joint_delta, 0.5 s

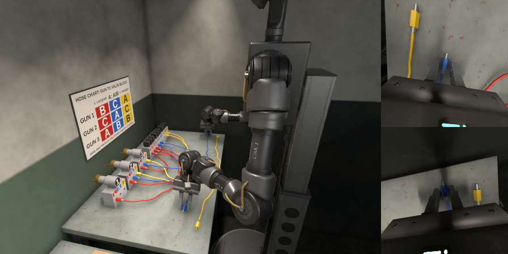R joints -4 19 1 98 22 -93 64, 386 -473 865, 3 -30 -95, -100 -9 0, 25. L joints -3 22 -35 112 9 -102 120, 337 259 866, 6 26 -96, 100 3 7, 25. Torso joints 937. Base. Camera 118 874 1512, 27 -88 -39, -96 -28 -2

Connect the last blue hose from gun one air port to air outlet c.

R503499499492500505500475 L502497500492500504498476 B500500500
